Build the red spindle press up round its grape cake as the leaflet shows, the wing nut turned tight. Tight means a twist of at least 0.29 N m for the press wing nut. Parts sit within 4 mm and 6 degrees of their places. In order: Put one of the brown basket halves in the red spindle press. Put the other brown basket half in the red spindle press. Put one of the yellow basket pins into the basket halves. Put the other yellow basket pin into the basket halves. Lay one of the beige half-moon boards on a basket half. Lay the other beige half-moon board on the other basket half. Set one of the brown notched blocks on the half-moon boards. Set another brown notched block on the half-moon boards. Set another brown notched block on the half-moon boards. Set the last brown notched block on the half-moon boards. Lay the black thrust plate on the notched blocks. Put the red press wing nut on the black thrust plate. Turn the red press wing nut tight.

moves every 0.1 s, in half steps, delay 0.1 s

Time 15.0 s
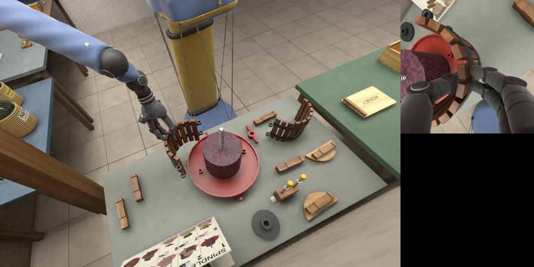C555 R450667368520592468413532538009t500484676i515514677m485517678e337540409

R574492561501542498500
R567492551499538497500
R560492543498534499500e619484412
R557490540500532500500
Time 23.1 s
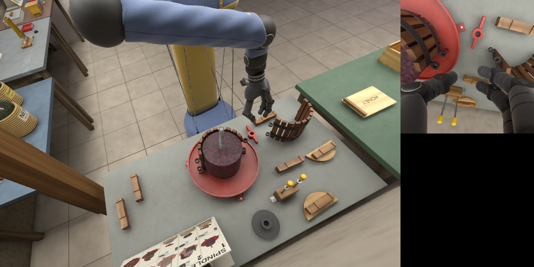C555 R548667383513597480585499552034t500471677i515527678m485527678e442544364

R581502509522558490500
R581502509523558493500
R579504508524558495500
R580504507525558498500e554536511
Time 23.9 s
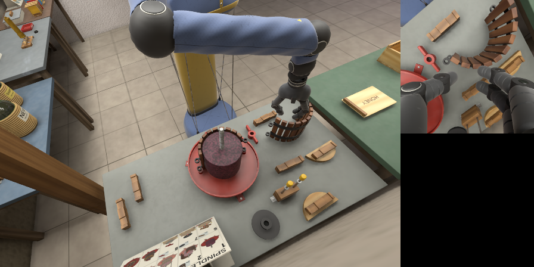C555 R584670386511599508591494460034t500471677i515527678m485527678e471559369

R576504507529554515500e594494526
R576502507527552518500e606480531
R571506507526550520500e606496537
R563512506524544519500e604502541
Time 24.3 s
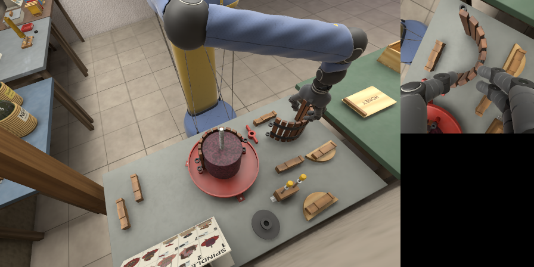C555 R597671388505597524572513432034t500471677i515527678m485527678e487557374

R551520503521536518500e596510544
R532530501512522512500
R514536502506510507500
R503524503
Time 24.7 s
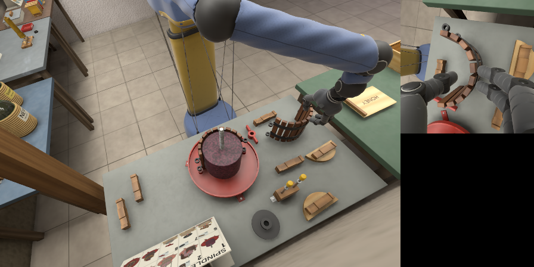C555 R607678388500593537552531420034t500471677i515527678m485527678e507560383

R500508504
hold
hold
hold
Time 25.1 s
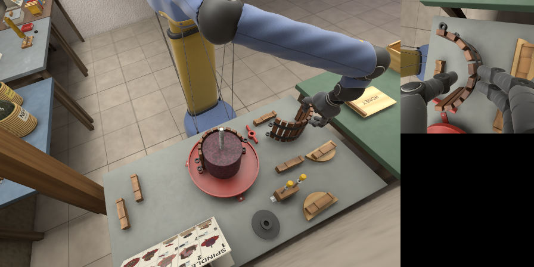C555 R607679388500593537552531420034t500471677i515527678m485527678e507561384

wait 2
R503498503
hold
R500498504
hold
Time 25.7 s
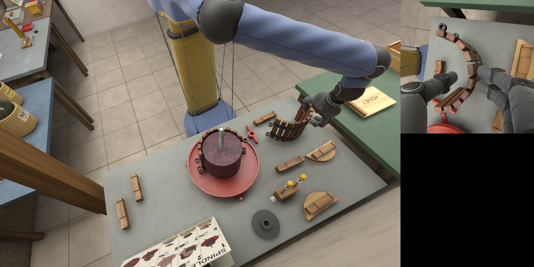C555 R607679388500593536552531420034t500471677i515527678m485527678e507561384

hold
R497518501
R496538500498500499500
R497550503
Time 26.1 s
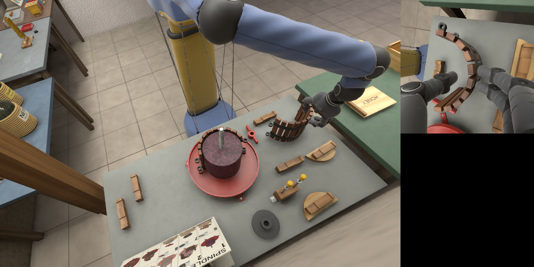C555 R607680388500593536552531420034t500471677i515527678m485527678e507562384

R498548504
R500540504
R501530503
R500516504
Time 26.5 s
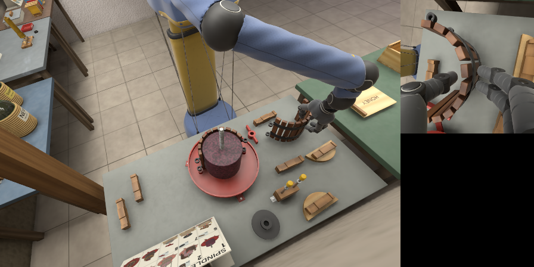C555 R606692388500593536552531420034t500471677i515527678m485527678e509570387

hold
hold
hold
hold
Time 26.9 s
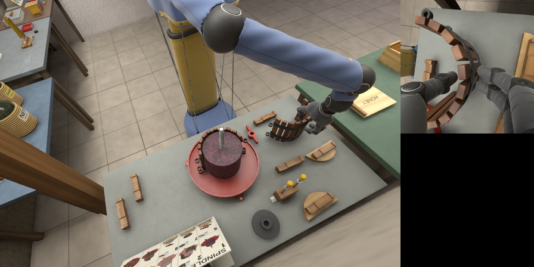C555 R606693388501593536552530420034t500471677i515527678m485527678e509570387

Rt500506500i500495500m500495500
hold
Rt500506500m500495500
Rt500506500i500495500m500495500
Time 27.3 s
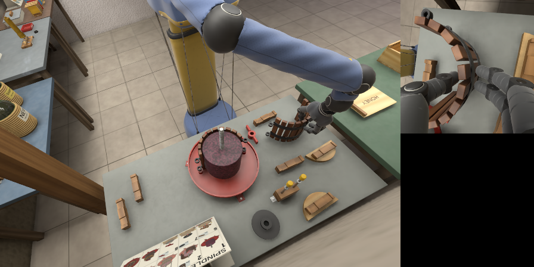C555 R606693388501593536552530420025t500476677i515524678m485524678e509570387

Rt500506500i500495500m500495500
Rt500506500i500495500m500495500
Rt500506500i500495500m500495500
Rt500501500i500495500m500499500
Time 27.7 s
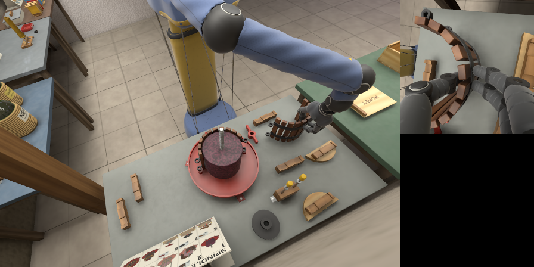C555 R606693388501593536552530420014t500482677i515518678m485519678e509570387

Ri500495500
Rt500503499i500499500m500498499
Rt500511496i500495498m500492497
Rt500519492i500489495m500486495
Rt500523489i500484493m500482493
hold
R501494503
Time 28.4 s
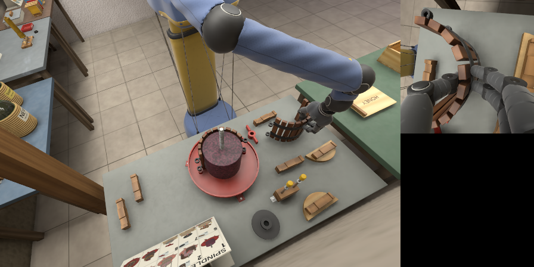C555 R606693388501593536552530420009t500485677i515515678m485517678e509570387

R501490503e507490505
R499482502
R499470502
R499464502
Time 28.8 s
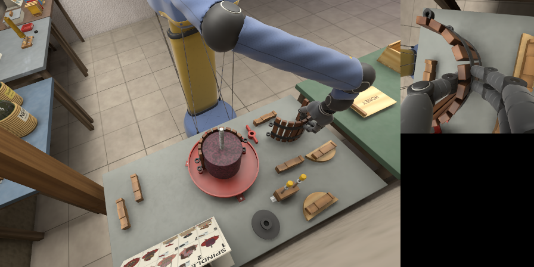C555 R606691388501594535552529420009t500485677i515515678m485517678e508567385

R499456502
R501462503
hold
R498492504
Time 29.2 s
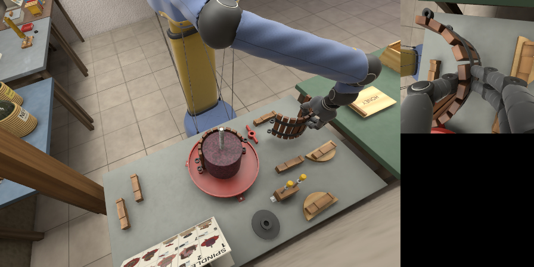C555 R607685388501594535552529420009t500485677i515515678m485517678e506564384

hold
R499494502504500502500
hold
hold
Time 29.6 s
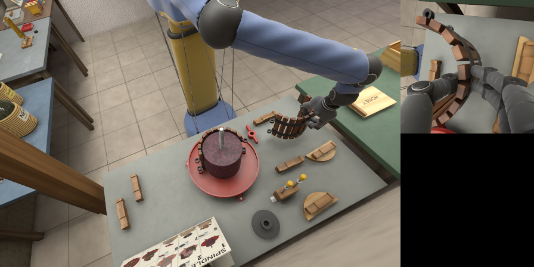C555 R606685388501593536552530420009t500485677i515515678m485517678e507565384

hold
R491470490
R480448472502498501500
R462446442502494501500e491450490
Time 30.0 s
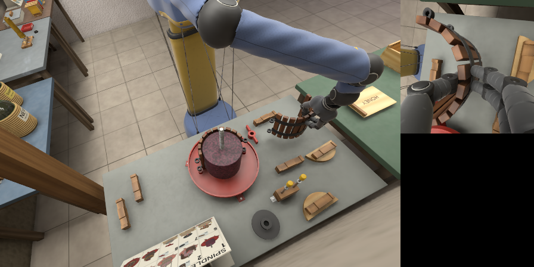C555 R605680385501593536552530420009t500485677i515515678m485517678e504562382

R447462422501492503500e501446494
R440468408501490503500e502456496
R438470407501490503500e503470499
R437472409501492503500e504474502
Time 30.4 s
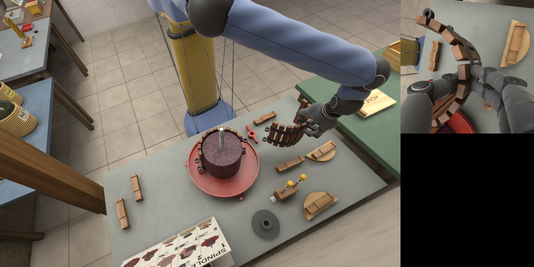C555 R592675367498593536557531424009t500485677i515515678m485517678e501552379

R436470411501492503500e511462505
R432472411501492503500e516468509
R430472411501492503500e516484507
R426476413501494503500e517496512
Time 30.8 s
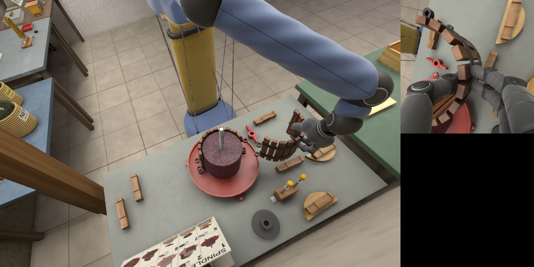C555 R578670347496593536561531427009t500485677i515515678m485517678e498544377

R424484419e517506512
R421480422e509504508
R413484429e502510501
R405482437498506504500e482508492
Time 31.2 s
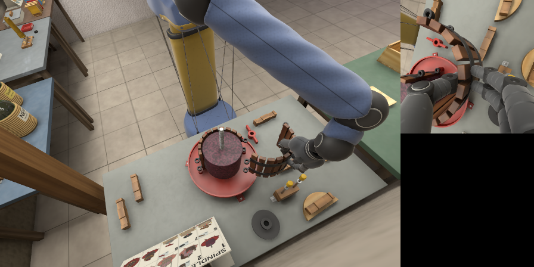C555 R561667329495593537562531428009t500485677i515515678m485517678e494543375

R398482445500512504500e461506485
R390486457501518503500e440502478
R386494470503520503500e419502476
R385492483501524503500e400492474
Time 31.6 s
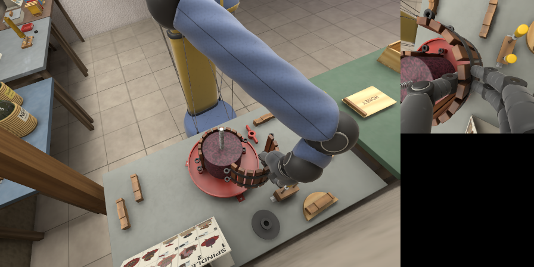C555 R539665318499593536553531421009t500485677i515515678m485517678e475539369

R389508500503526503500e393506475
R408520510501524503500e405514483
R432544525503516503500e432536492
R463542525502508501500e466536498
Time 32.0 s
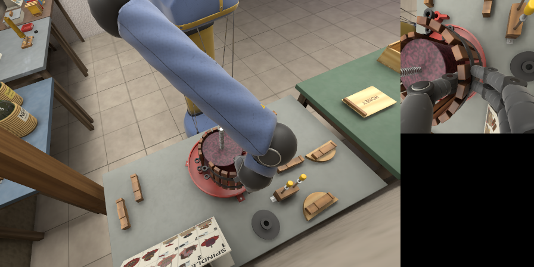C555 R520671319504593536539532414009t500485677i515515678m485517678e451540365

R482542525e495540502
R498516514e512522503
R498506510e516518503
Re516512503
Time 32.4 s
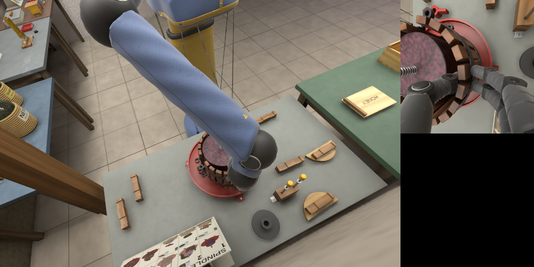C555 R518678322504593536539532413009t500485677i515515678m485517678e447544365

hold
hold
hold
hold
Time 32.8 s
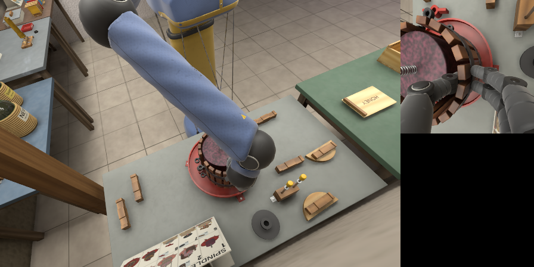C555 R517678322504593536539532413009t500485677i515515678m485517678e447545365

hold
R502492505
hold
hold
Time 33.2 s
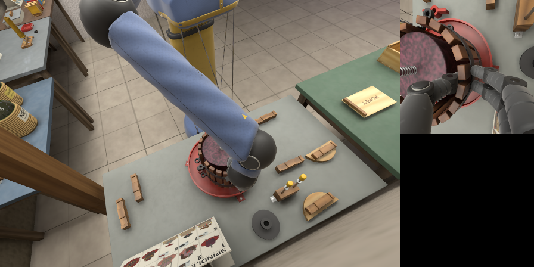C555 R518678322504593536539532413009t500485677i515515678m485517678e447545365

hold
R497502507504500502500
R494512513505500504500
R495516515
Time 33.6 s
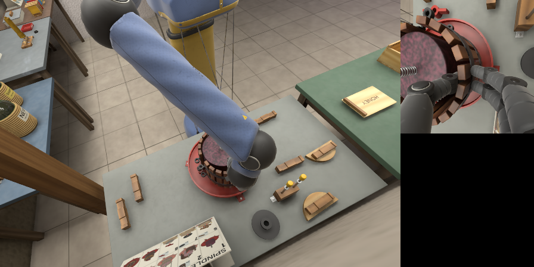C555 R517679323504593537538533414009t500485677i515515678m485517678e447545365

R497510512
R497504507
hold
hold
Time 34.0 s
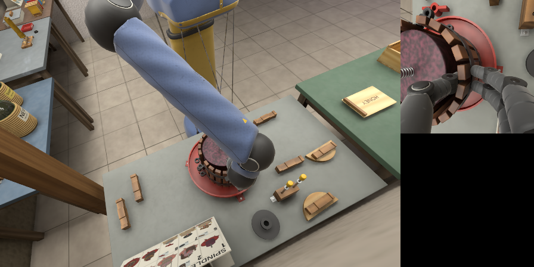C555 R517682324503593538538534414009t500485677i515515678m485517678e448548365

R500500504500500500500t500511495i500492497m500492497
Rt500501500i500499500m500499500e520504500
R498502506t500499500i500502500m500502500
Rt500498500i500503500m500503500
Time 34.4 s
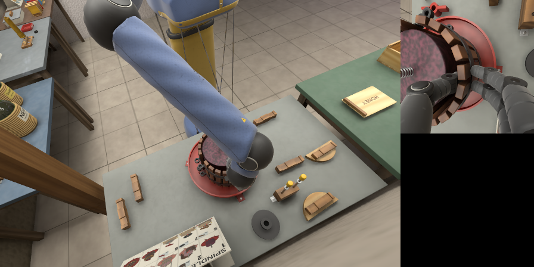C555 R517682324503593537538533414012t500483677i515516678m485518678e448547365

R500500504t500497499i500504500m500504500
R500492504t500493499i500506500m500506500
R500484504500498500500m500505500
R499478502500496500500t500496500i500503500m500501500
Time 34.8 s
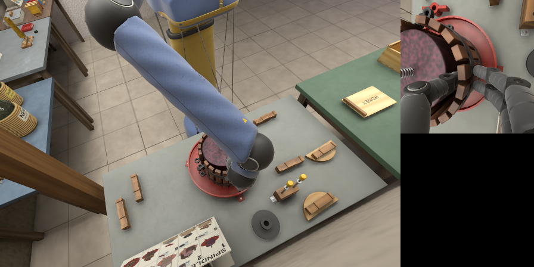C555 R516682324503593538538534414021t500478676i515521678m485523678e448547365

R500478500502494501500
R502478501
R500480504501496503500
R498484510499496502500
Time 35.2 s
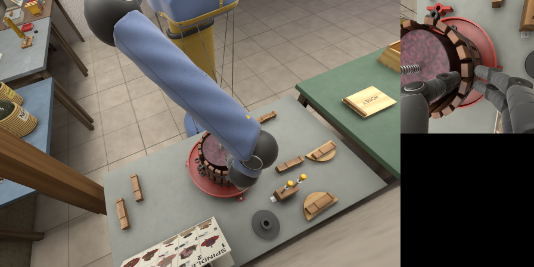C555 R516677324501592538541535416025t500476677i515523678m485523678e450544365

R495490515
R495492517
R494496519
R494496519i500499500
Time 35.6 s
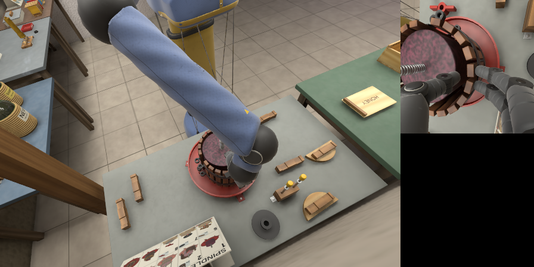C555 R515676326501593538542534416025t500476677i515524678m485524678e447543365

R495496515m500498500
hold
Ri500498500
Rm500497499
R500498504
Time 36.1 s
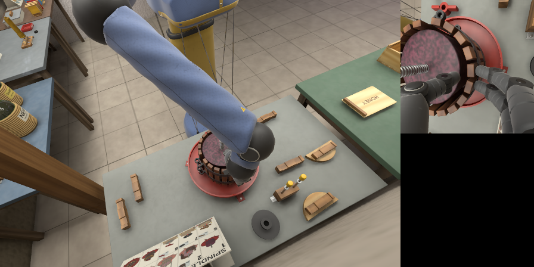C555 R515676328501593538542534416025t500476677i515524678m485524679e445542365

R498498510i500498500
R496496514
R495496515500498500500
R495496515i500498499m500497499
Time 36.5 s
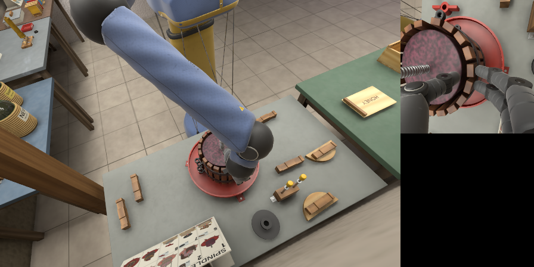C555 R514676329501593538542534416025t500476677i515523679m485523678e443542364

R496498518i500497499
R497498516
hold
R499496506m500498500
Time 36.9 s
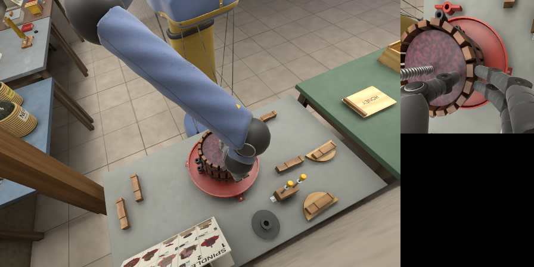C555 R513677332500593538543534416024t500476677i515522678m485522678e441542364

hold
hold
R505468493t500496500i500503499m500502500
R515438485498496499500t500493500i500507499m500507500e526466500
R544428480490484493500i500508500e536452503
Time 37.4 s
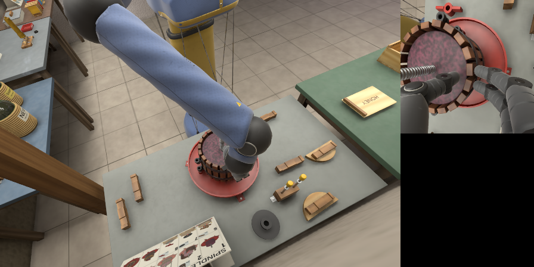C555 R515671330500593537544534417029t500473677i515524677m485524678e442538364

R574442480481472489500
R596462481475462487500
R606480483473458488500
R606492487472454490500
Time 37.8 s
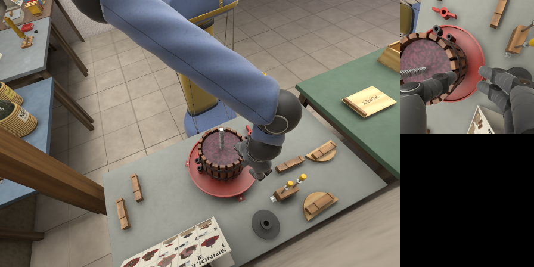C555 R530663325501597525563519425038t500469677i515529678m485529678e449531365

R606496487472452490500e582482512
R609498486473452492500e588498514
R610498489476452496500e593518517
R608504488476452500500
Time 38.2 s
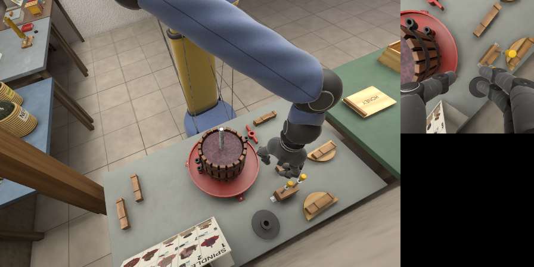C555 R553662321501600507586503449038t500469677i515530678m485529678e465527367

R606506487478454501500e606524527
R596512490483458504500e603538529
R578518492487466505500e594540530
R546534498490478502500e562542523
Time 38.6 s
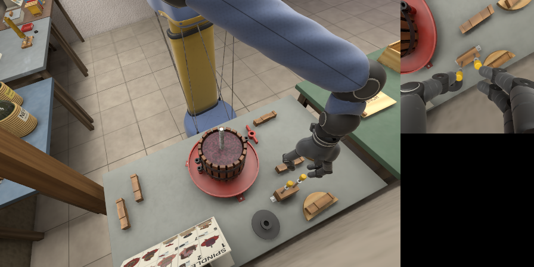C555 R576666318498600494598501482038t500469677i515530678m485529678e491533374

R518536499e526544509
R499528502e511542505
Re508528501
R502494501498500499500
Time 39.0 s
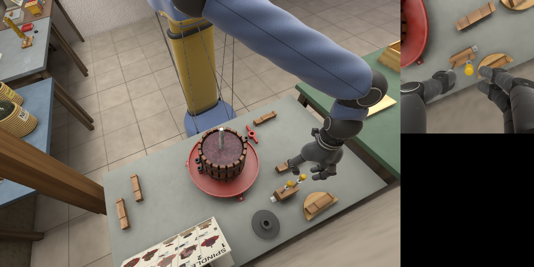C555 R578671317498600491599501486038t500469677i515530678m485529678e494538375

R501504507
R502500505
R500510504
R498528505
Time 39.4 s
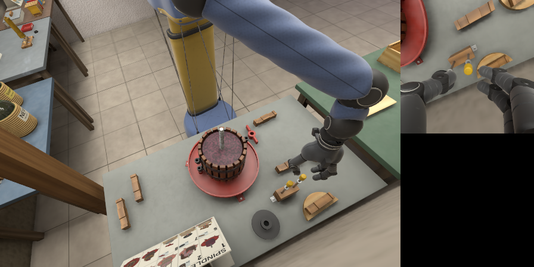C555 R578671317498600491599501486038t500469677i515530678m485529678e494538375

R498538505
R498536504
R500530504
R500522504
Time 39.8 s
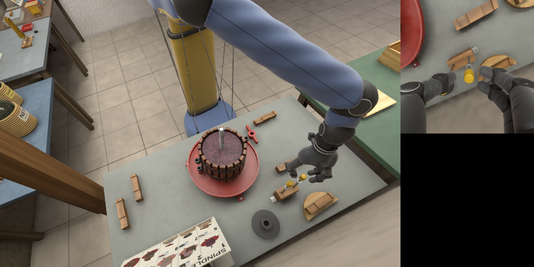C555 R578679317498600491599501486038t500469677i515530678m485529678e495544376

R498510504
R499500502
hold
hold
hold
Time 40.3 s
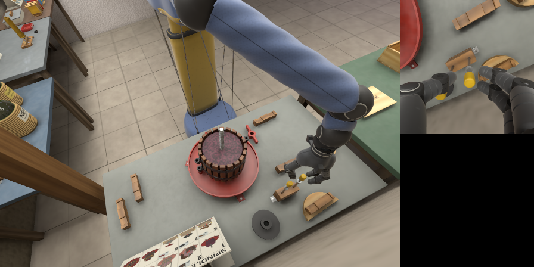C555 R578682317498600491599500486038t500469677i515530678m485529678e495547376

hold
hold
R499496502
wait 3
Rt500505500i500496500m500495500
hold
Rt500505500i500496500m500495500
Rt500505500i500496500m500495500
Rt500505500i500496500m500495500
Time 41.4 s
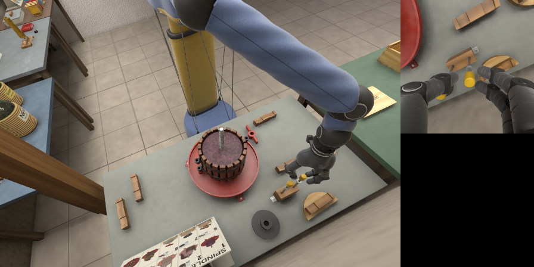C555 R578682317498600491599500486030t500474677i515526678m485525678e495547376

Rt500505500i500496500m500495500
Rt500505500i500496500m500495500
Rt500505500i500496500m500495500
Rt500505500i500496500m500495500
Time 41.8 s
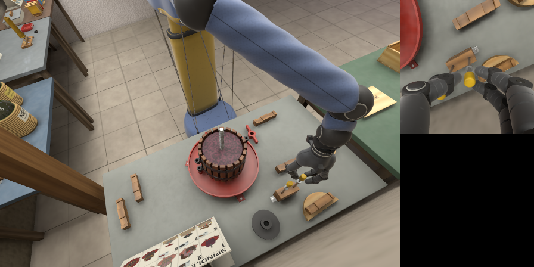C555 R578682317498600491599500486017t500480677i515521678m485519678e495547376

Rt500505500i500496500m500495500
Rt500505500i500496500m500495500
Rt500499500i500499500m500495500
Rt500507497i500495498m500495498
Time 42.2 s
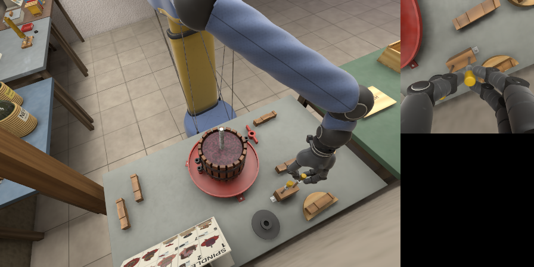C555 R578682317498600491599500486009t500484677i515518678m485514679e495546376

Rt500515493i500489496m500490495
Rt500517493i500489496m500490495
Rt500514494m500492496
R498484504i500488496m500492497
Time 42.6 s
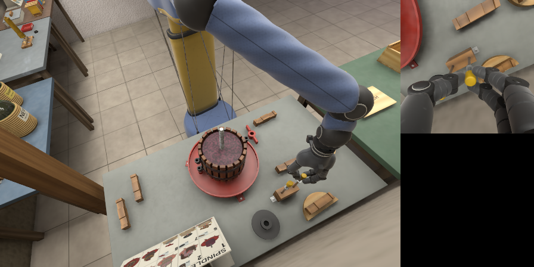C555 R578682317498600491599500486005t500487676i515518678m485511677e495547376

R498464504t500514494i500487496
R501440503i500487495e503466499
R501422503i500486495
R500416504t500516492i500485494m500490496
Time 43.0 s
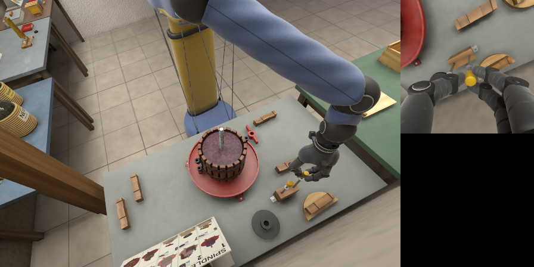C555 R578674317499600491599500486005t500487676i515518678m485511677e493542375

R500426504t500518491i500483493m500488495
R499448502t500519491
Ri500482493
R501494503m500492496
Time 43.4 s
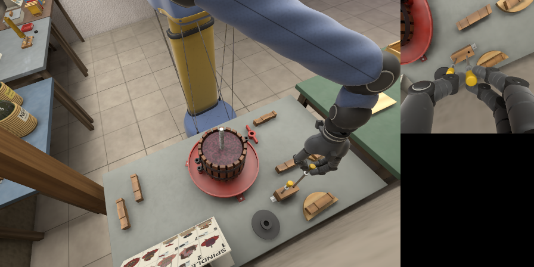C555 R578661317499600491599500486003t500488675i515518678m485508676e490532374

hold
Ri500480492
R495482507
R489458515498498499500
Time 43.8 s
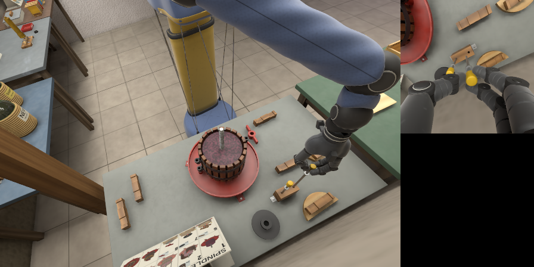C555 R577660318498600491599501486002t500488675i515518678m485508676e490531374

R471440531498494499500e454452486
R447440556501490498500e424444480
R429444572503486499500e405448478
R423446578505484498500e397454481
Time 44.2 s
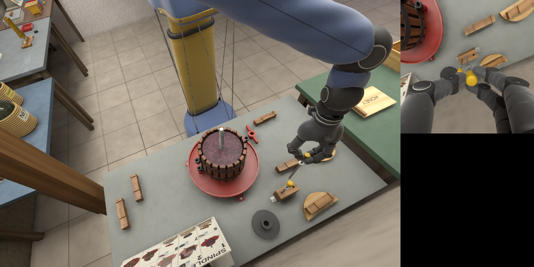C555 R567649328500599490600499493002t500488675i515518678m485508676e473519369

R424444578505484498500m500493497e401454487
R424446578504484500500
R424446578504484500500
R424448580504484500500e404466500
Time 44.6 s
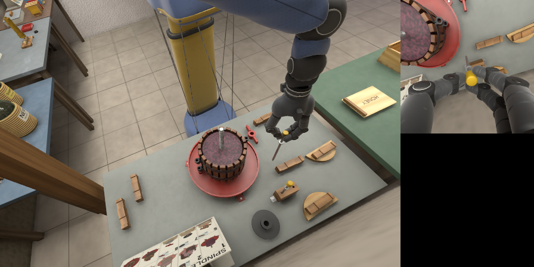C555 R553639342503600491600497504002t500488675i515518678m485508676e456510368

R424452580504484500500e409466504
R424454578504484500500e410472507
R429466572505486498500e418482508
R441484561504488500500
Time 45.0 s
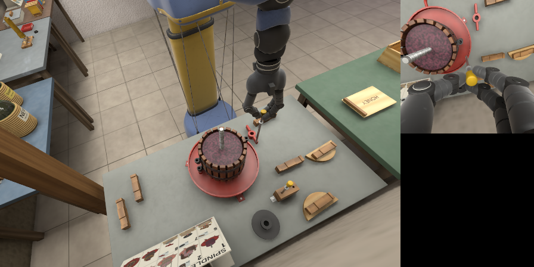C555 R535628359506600493599495516002t500488675i515518678m485508676e431501369

R459508543504492500500i500479491m500494498
R484530521
R499534506
R501518503
